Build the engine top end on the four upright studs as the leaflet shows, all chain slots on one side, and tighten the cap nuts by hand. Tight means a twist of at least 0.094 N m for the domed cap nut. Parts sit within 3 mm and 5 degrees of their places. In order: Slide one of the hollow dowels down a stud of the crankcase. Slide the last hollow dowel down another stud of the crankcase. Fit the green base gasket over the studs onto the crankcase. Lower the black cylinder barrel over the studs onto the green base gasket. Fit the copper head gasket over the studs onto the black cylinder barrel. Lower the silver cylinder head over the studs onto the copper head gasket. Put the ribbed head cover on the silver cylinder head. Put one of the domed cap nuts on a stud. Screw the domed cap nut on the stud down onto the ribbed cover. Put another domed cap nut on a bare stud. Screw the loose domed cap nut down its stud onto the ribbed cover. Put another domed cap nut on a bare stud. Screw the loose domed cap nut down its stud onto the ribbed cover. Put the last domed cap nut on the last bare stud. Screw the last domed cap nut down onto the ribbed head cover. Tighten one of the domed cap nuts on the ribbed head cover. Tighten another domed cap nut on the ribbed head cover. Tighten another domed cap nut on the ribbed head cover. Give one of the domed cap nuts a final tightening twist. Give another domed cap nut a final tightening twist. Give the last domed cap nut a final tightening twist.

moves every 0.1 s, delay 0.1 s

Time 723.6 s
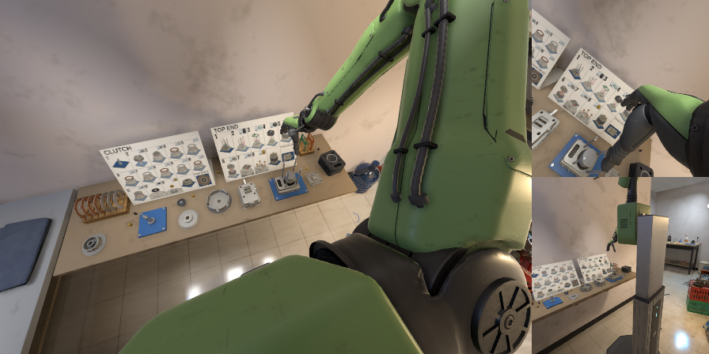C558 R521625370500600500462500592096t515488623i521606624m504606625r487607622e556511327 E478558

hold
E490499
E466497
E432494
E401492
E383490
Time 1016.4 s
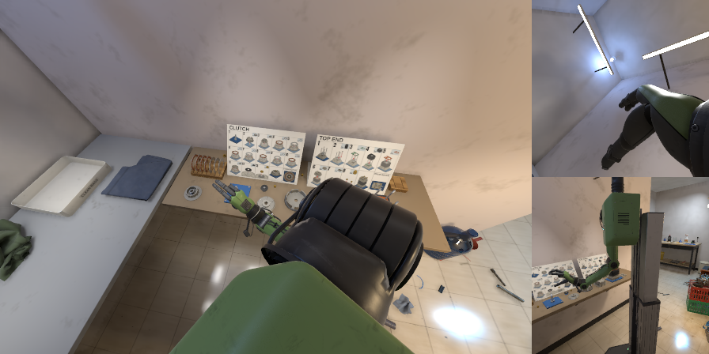C554 R459659343424515563476403493096t515489623i524603625m506605626r490540566e542632275 E451554

R552531494499498485500
R553528494498497485500
R554526493498497485500
R555524492498497484500
R556521492498496484500
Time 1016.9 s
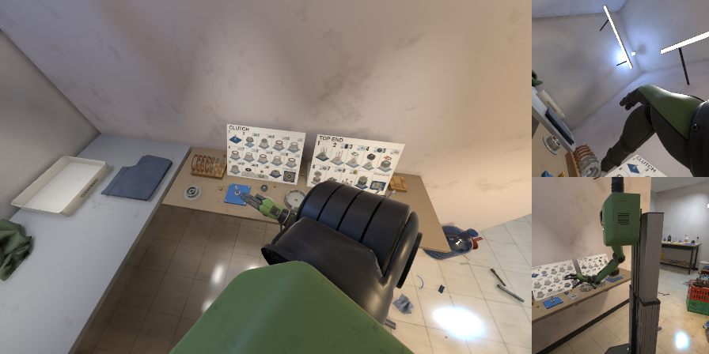C554 R488674340428538558450414494096t515488623i524605624m506606626r490540566e564624276 E451554

R557518493498496484500
R557516493498496484500
R558514493497495483500
R559512493497495482500
R559509494497495482500
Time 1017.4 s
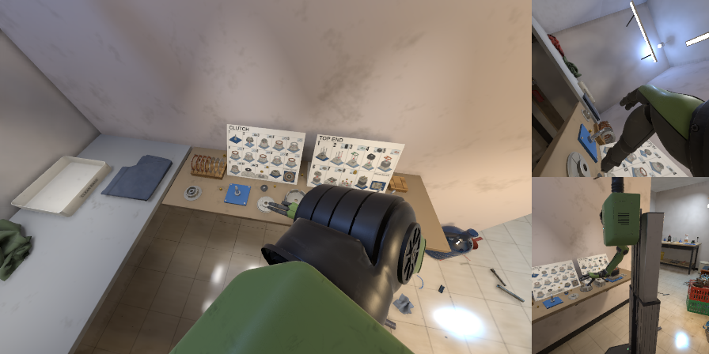C554 R520683335439561550426433492096t515488623i524605624m506606626r490540566e582609280 E451554

R560506494497494482500
R560504496496494482500
R559503498496495481500
R559502502497495480500
R558501505498496480500
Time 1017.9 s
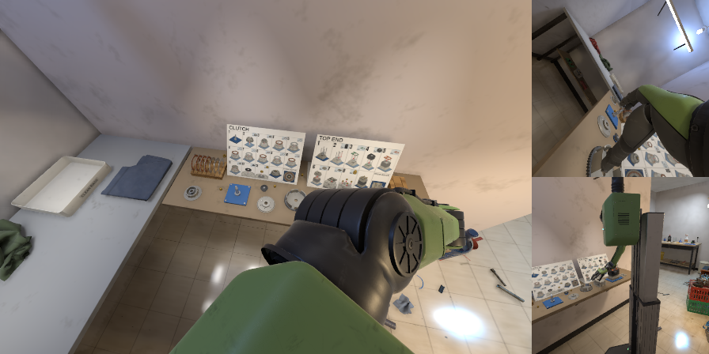C554 R553686334459582540409461486096t515488623i524605624m506606626r490540566e593592288 E451554

R552503510499499482500
R544505514501502484500
R531508515502504488500
R520510514503505491500
R511509511503505494500
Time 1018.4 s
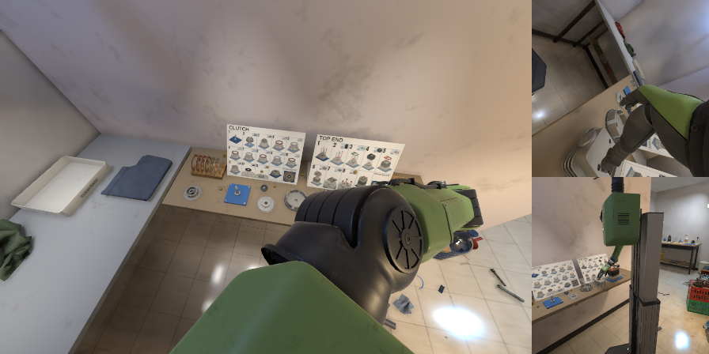C554 R574689341483589542402486489096t515488623i524605624m506606626r490540566e595587292 E451554

R507507508502504496500
R504505505501503498500
R502503502501502499500
hold
R500500500
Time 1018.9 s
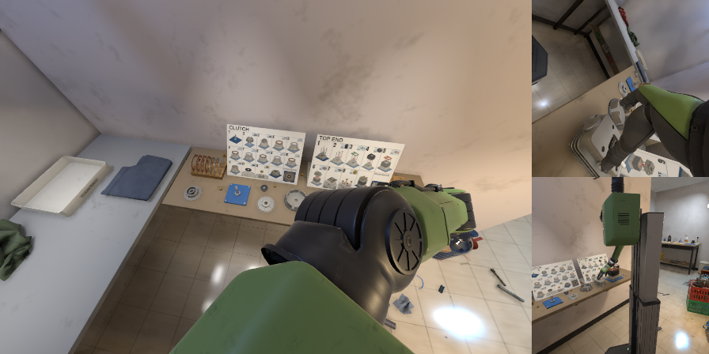C554 R577692343488589545401490494096t515488623i524605624m506606626r490540566e594589292 E451554

hold
hold
hold
hold
R499500500
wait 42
R500511509503505497500
R500521517507509494500
R499522517507509494500
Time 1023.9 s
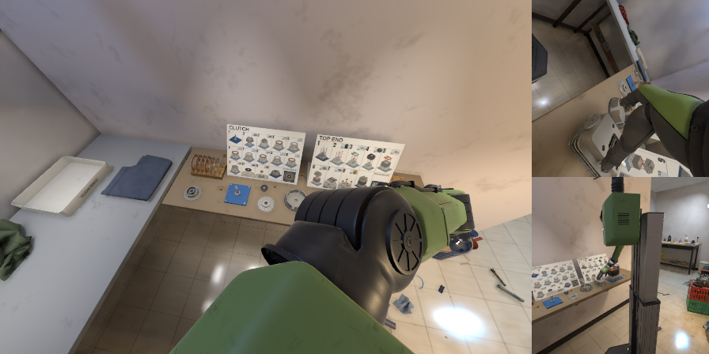C554 R577695346493587548400493498096t515488623i524605624m506606626r490540566e592593291 E451554

R499518512505508496500
R499514509504506497500
R499511506503504498500
R500508505502503498500
R500507503502503499500
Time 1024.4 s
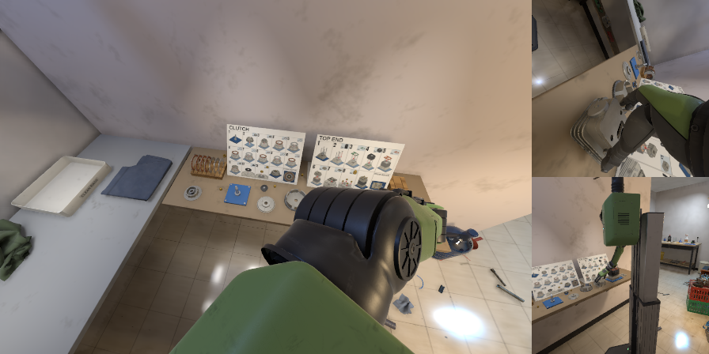C554 R577703352504583555400499509096t515488623i524605624m506606626r490540566e587601289 E451554

R500505502
R499502501
hold
hold
R500500500
hold
hold
R500500500500500500500
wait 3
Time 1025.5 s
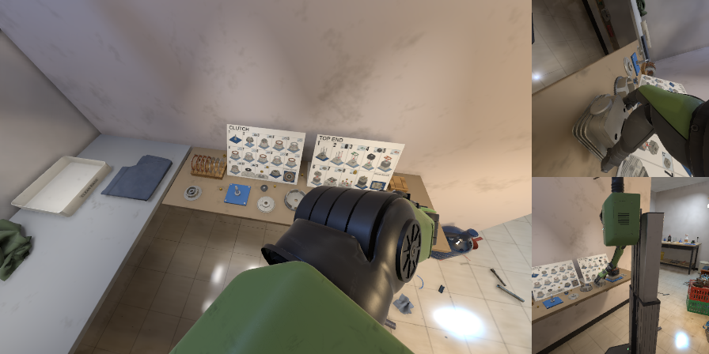C554 R577704353506582557401500512096t515488623i524605624m506606626r490540566e586603289 E451554

hold
Rt500509501i500492501m500496499
hold
Rt500508501i500493501m500496500
Rt500506500i500495500m500494500
Rt500506500i500495500
Rt500505500i500496500m500495500
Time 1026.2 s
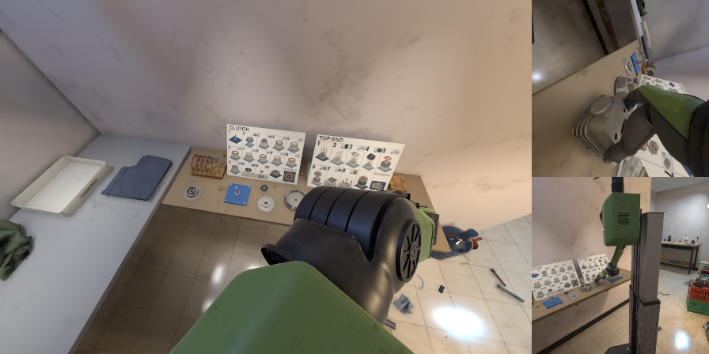C554 R577704353506582557401500512081t515500624i524594626m506598625r490540566e586603289 E451554

Rt500506500i500496500m500495500
Rt500506500i500495500m500495500
Rt500502500i500501500m500495500
Rt499500500i500501500m500495500
Rt500508500i500496500m500497500
Rt501531497i499484500m500487499r500501498
Rt504551488i498474498m499476496r500500497
Rt505558482i498470497m499471494r500500497
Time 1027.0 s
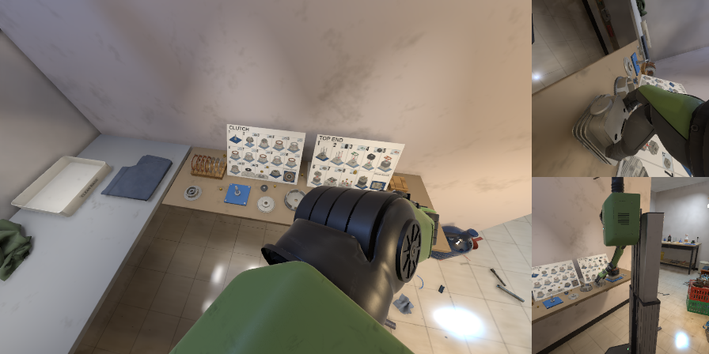C554 R577704353506582557401500512071t515506624i524591625m506591625r490541565e586603289 E451554

R499500500i498469497r500500497
Rt505557480i498468496m500470493r500500497
Rr500500497
Rr500500497
hold
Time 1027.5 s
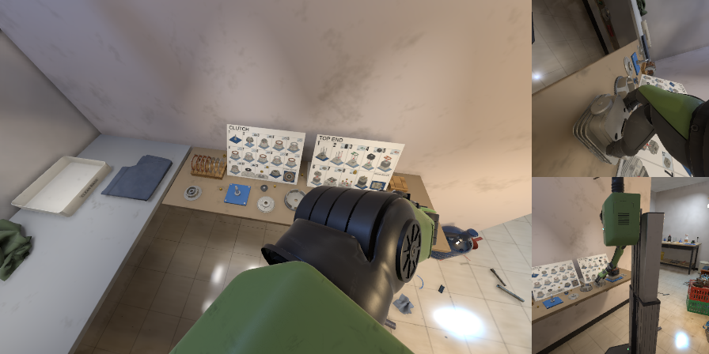C554 R577704353507582557401500512069t515507624i524591625m507591625r490540559e585603289 E451554

R499498500500499500500m499470493r500501498
R499495500500498500500
R500491500499496500500
R500486500499495500500r500501499
R500483500499494501500
R500479499499493501500
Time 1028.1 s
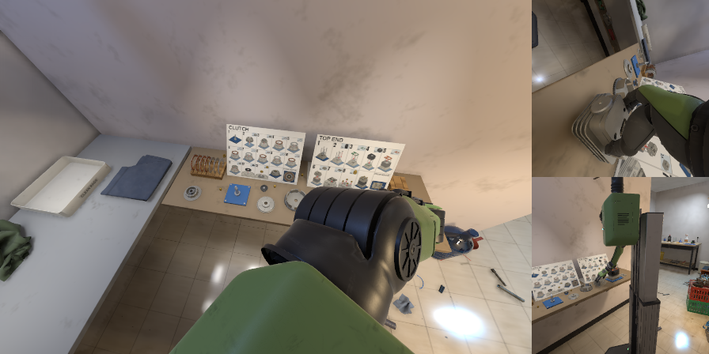C554 R577701352503583556400500506069t517507624i524591625m507591625r490542557e588598290 E451554

R501480499499493501500r499501499
R500486500499495501500
R500493500500497500500
R500495500
hold
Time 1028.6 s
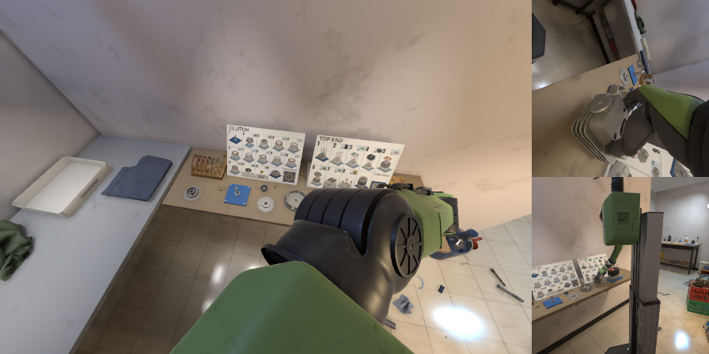C554 R577695352498584554400499497069t517507624i524591625m507591625r489543556e591593292 E451554

hold
hold
R498497501501499500500
R495495504501498500500
R491491508502497500500t501557480
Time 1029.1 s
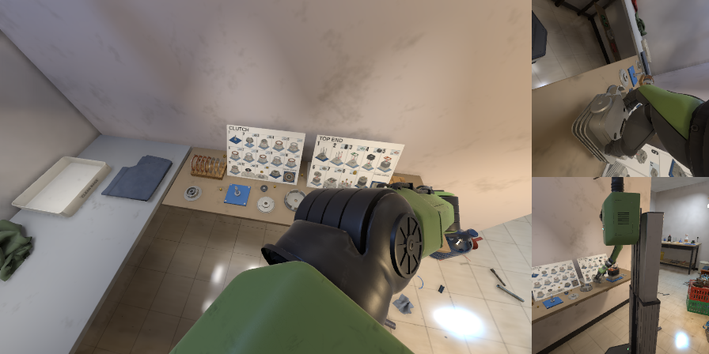C554 R576694353497584555400499495069t517507624i524591625m507591625r489543556e591592293 E451554

R488489511502496499500
R482487516503494499500
R476488519503495499500
R469490523503498499500
R463493525503502498500
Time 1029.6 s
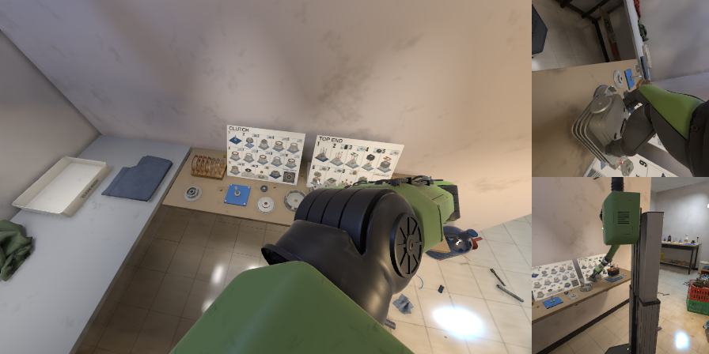C554 R566690362495581558401501489069t517507624i524591625m507591625r489543556e590589299 E451554

R460497526502508498500
R459499525501514499500
R459497525501518499500
R459492524501519500500
R461487523501520500500
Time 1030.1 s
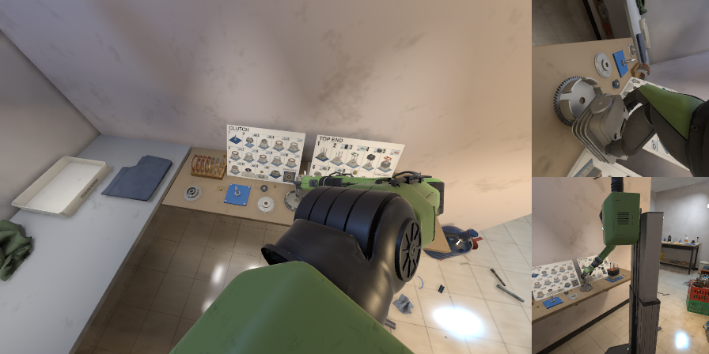C554 R545688376512580559401504514069t517507624i524591625m507591625r489543556e586593302 E451554

R464482522501520499500
R465476520503519497500
R466472518504518495500
R466469517505518495500
R466466516504517497500
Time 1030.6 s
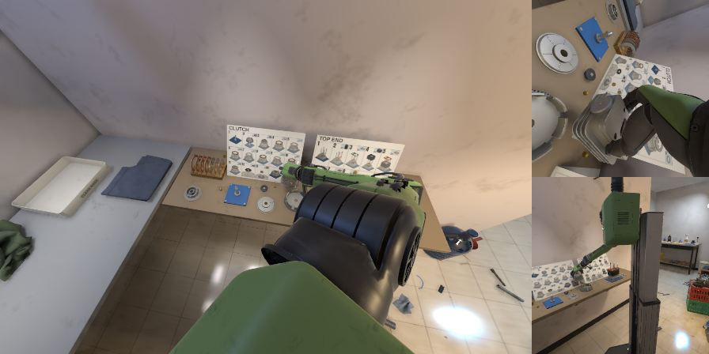C554 R529677386537576553413509548069t517507624i524591625m507591625r489543556e579600305 E451554

R465465515503516500500
R466465515503515502500
R467464514502514503500
R467462513502513504500
R469461512501512504500
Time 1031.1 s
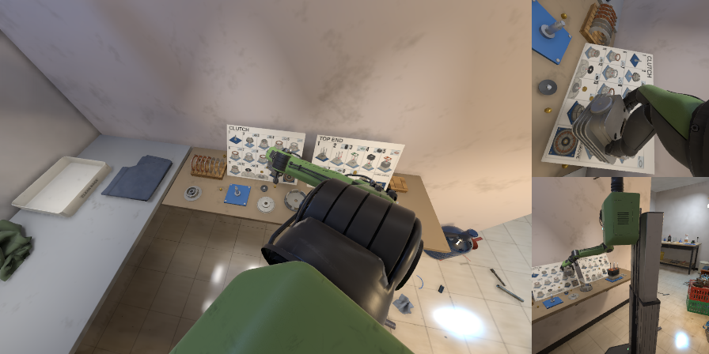C554 R512660394548576544429504570069t517507624i525591625m507591625r489543556e563610310 E451554

R471461510500511504500
R476464507500510504500t500557480
R480467505500508503500
R485473503499506502500
R489478502499504502500
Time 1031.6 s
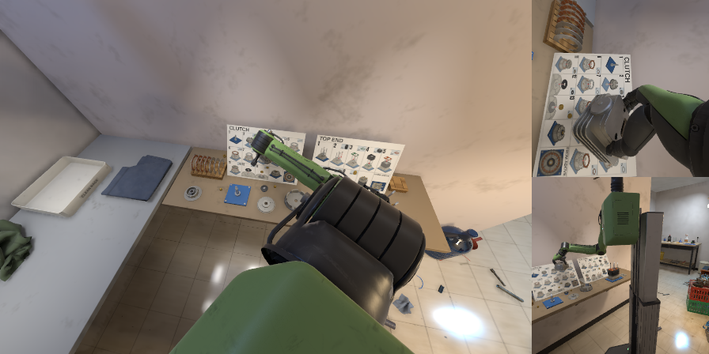C554 R500644398549580534442502581069t514507624i525591625m507591625r489543556e548613317 E451554

R493484500500503501500
R496488499
hold
Rt504557481
hold
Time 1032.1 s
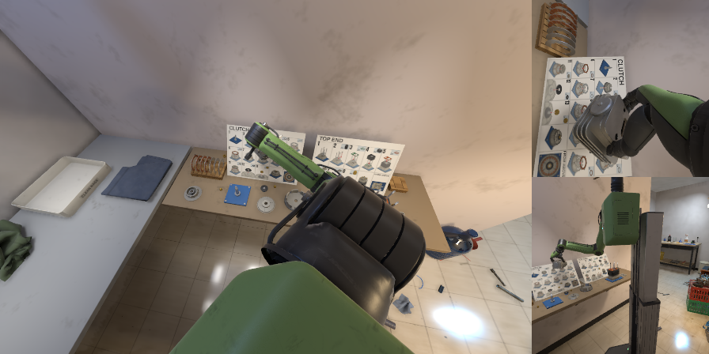C554 R498641399549581532444501583069t515507624i525591625m507591625r489543556e546613319 E451554

hold
hold
hold
R500495497
hold
hold
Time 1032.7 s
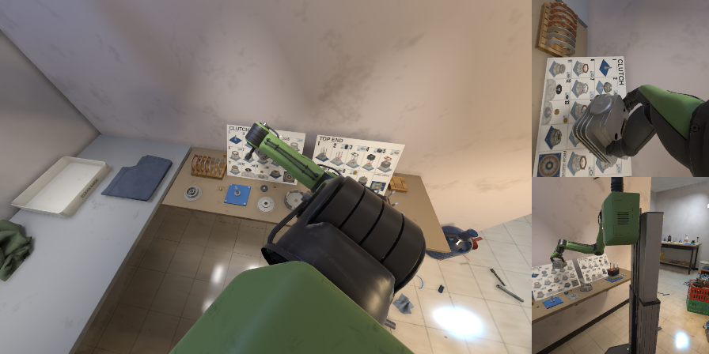C554 R498641398549581532444501583069t515507624i525591625m507591625r489543556e546613319 E451554

hold
B500500497
B498500489
B497500477
R501495497500501500500 B495500464
R502495497 B494500453
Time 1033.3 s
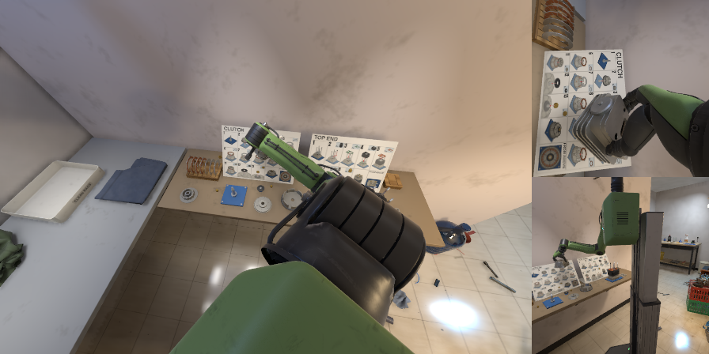C554 R499641398550581532444502583069t516507624i525591625m507591625r489543556e546613319 E451554

R502496498 B492500444
B491501436
B490501429
R500495497501500500500 B489501425
B489501422
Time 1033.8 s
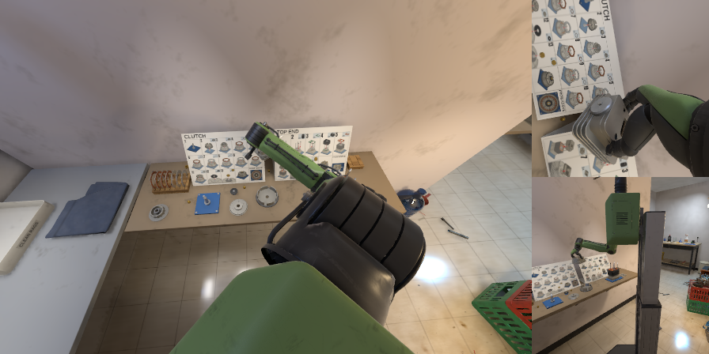C554 R499641398550581531445502583069t516507624i525591625m507591625r489543556e546612319 E451554

R500495497 B489501421
B489501422
B490501426
B490501430
B491501437
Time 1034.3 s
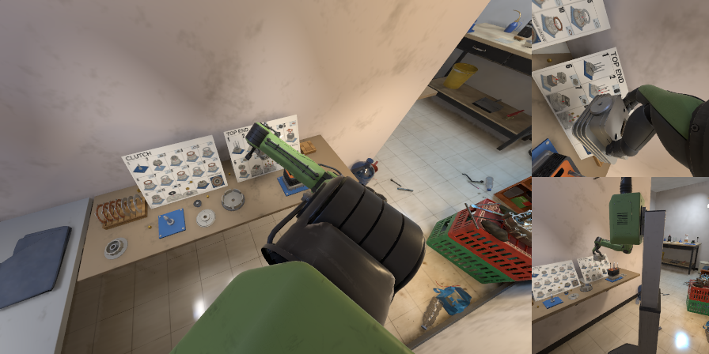C554 R499641398550581532445501583069t515507624i525591625m507591625r489543556e546612319 E451554

B492501445
R498495497 B494500455
B495500466
B497500478
R497496498 B499500489
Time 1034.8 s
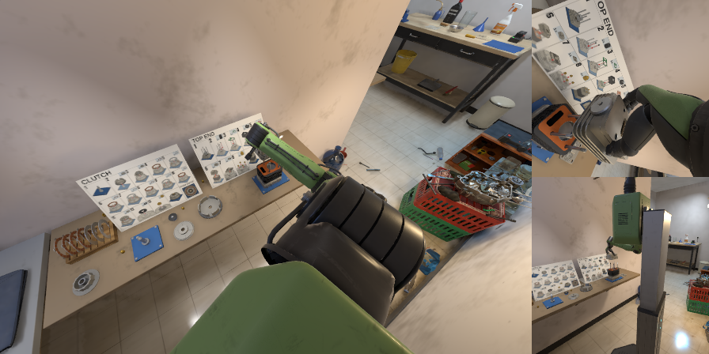C554 R499641398549581532445501583069t515507624i525591625m507591625r489543556e546612319 E451554

R497496498t504557480i497467496
R497496499
hold
hold
R500495497
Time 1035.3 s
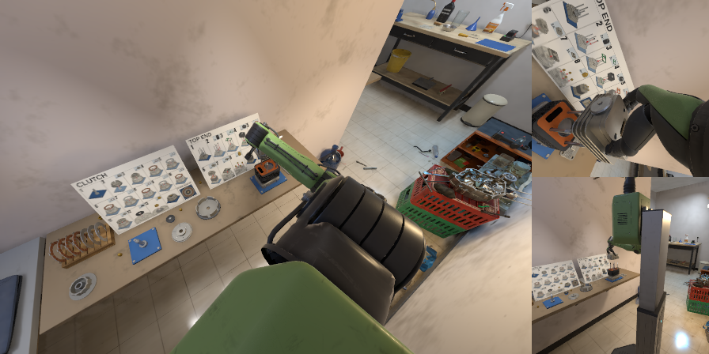C554 R498641398549581532444501583069t516507624i525591625m507591625r489543556e546613319 E451554

hold
hold
hold
hold
hold
hold
